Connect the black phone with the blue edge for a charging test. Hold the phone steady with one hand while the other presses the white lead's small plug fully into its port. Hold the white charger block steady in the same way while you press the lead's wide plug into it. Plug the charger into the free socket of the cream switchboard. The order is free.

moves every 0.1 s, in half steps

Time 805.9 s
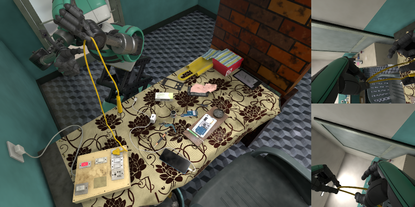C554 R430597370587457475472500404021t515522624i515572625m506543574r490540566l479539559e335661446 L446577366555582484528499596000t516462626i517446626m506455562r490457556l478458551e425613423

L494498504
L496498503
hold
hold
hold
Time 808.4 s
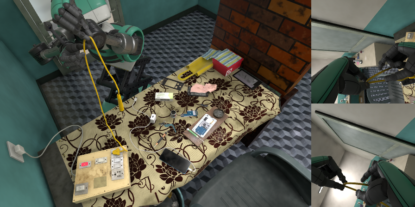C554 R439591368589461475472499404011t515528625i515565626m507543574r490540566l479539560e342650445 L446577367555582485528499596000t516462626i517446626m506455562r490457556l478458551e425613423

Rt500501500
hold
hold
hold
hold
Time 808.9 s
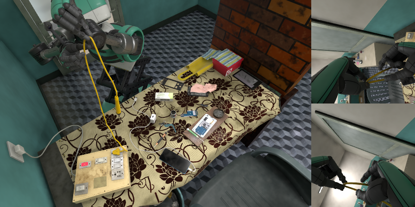C554 R439591368589461475472499404009t515529625i515564626m507543574r490540566l479539560e342650445 L446577367555582485528499596000t516462626i517446626m506455562r490457556l478458551e425613423

hold
hold
hold
hold
hold
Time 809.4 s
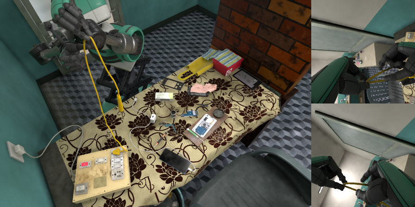C554 R439591368589461475472499404009t515529625i515564626m507543574r490540566l479539560e342650445 L446577367555582485528499596000t516462626i517446626m506455562r490457556l478458551e425613423

hold
hold
hold
hold
hold
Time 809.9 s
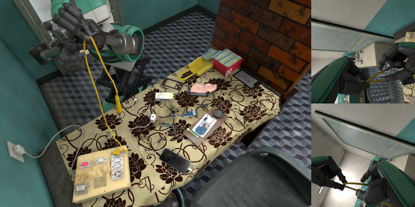C554 R439591368589461475472499404009t515529625i515564626m507543574r490540566l479539560e342650445 L446577367555582485528499596000t516462626i517446626m506455562r490457556l478458551e425613423

hold
hold
hold
hold
hold
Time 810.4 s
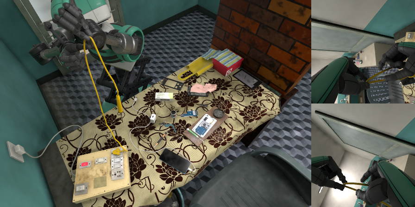C554 R439591368589461475472499404009t515529625i515564626m507543574r490540566l479539560e342650445 L446577367555582485528499596000t516462626i517446626m506455562r490457556l478458551e425613423

hold
hold
hold
hold
hold
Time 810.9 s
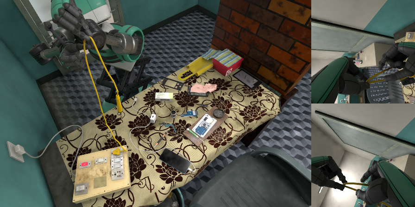C554 R439591368589461475472499404009t515529625i515564626m507543574r490540566l479539560e342650445 L446577367555582485528499596000t516462626i517446626m506455562r490457556l478458551e425613423

hold
hold
hold
hold
hold
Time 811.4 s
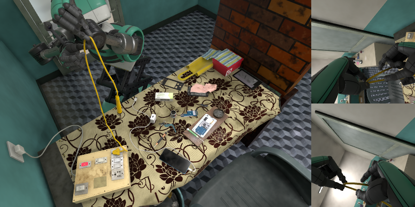C554 R439591368589461475472499404009t515529625i515564626m507543574r490540566l479539560e342650445 L446577367555582485528499596000t516462626i517446626m506455562r490457556l478458551e425613423

hold
hold
hold
hold
hold
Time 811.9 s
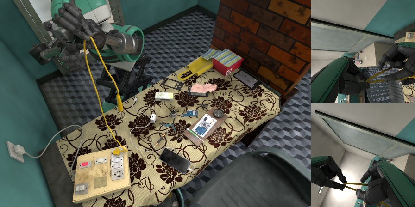C554 R439591368589461475472499404009t515529625i515564626m507543574r490540566l479539560e342650445 L446577367555582485528499596000t516462626i517446626m506455562r490457556l478458551e425613423

hold
hold
hold
hold
hold
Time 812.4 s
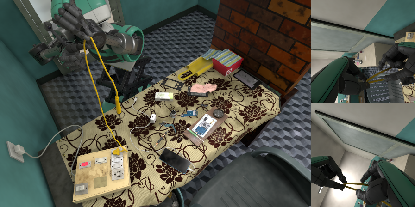C554 R439591368589461475472499404009t515529625i515564626m507543574r490540566l479539560e342650445 L446577367555582485528499596000t516462626i517446626m506455562r490457556l478458551e425613423

hold
hold
hold
hold
hold
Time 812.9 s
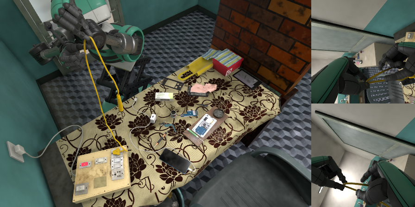C554 R439591368589461475472499404009t515529625i515564626m507543574r490540566l479539560e342650445 L446577367555582485528499596000t516462626i517446626m506455562r490457556l478458551e425613423

hold
hold
hold
hold
hold
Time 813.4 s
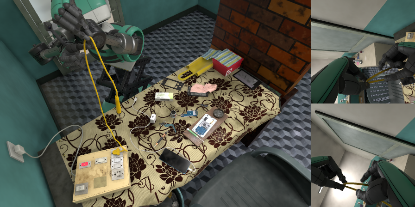C554 R439591368589461475472499404009t515529625i515564626m507543574r490540566l479539560e342650445 L446577367555582485528499596000t516462626i517446626m506455562r490457556l478458551e425613423

hold
hold
hold
hold
hold
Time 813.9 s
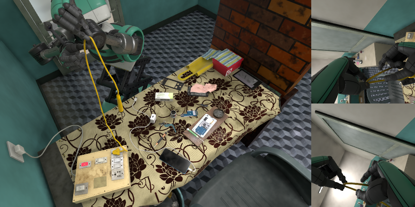C554 R439591368589461475472499404009t515529625i515564626m507543574r490540566l479539560e342650445 L446577367555582485528499596000t516462626i517446626m506455562r490457556l478458551e425613423

hold
hold
hold
hold
hold
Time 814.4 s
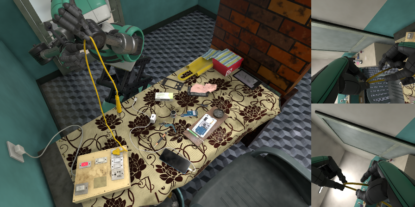C554 R439591368589461475472499404009t515529625i515564626m507543574r490540566l479539560e342650445 L446577367555582485528499596000t516462626i517446626m506455562r490457556l478458551e425613423

hold
hold
hold
hold
hold
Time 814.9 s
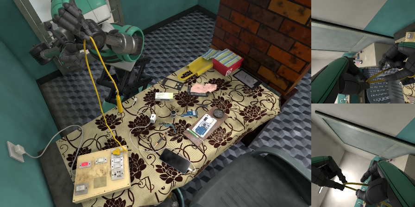C554 R439591368589461475472499404009t515529625i515564626m507543574r490540566l479539560e342650445 L446577367555582485528499596000t516462626i517446626m506455562r490457556l478458551e425613423

hold
hold
hold
hold
hold
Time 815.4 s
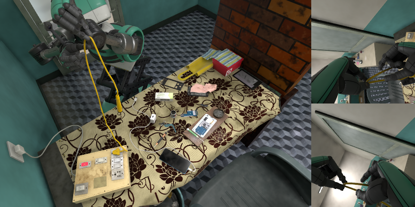C554 R439591368589461475472499404009t515529625i515564626m507543574r490540566l479539560e342650445 L446577367555582485528499596000t516462626i517446626m506455562r490457556l478458551e425613423

hold
hold
hold
hold
hold
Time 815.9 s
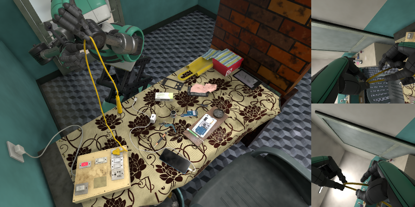C554 R439591368589461475472499404009t515529625i515564626m507543574r490540566l479539560e342650445 L446577367555582485528499596000t516462626i517446626m506455562r490457556l478458551e425613423

hold
hold
hold
hold
hold
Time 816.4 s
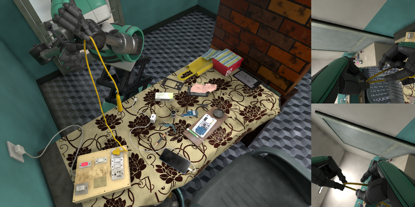C554 R439591368589461475472499404009t515529625i515564626m507543574r490540566l479539560e342650445 L446577367555582485528499596000t516462626i517446626m506455562r490457556l478458551e425613423

hold
hold
hold
hold
hold
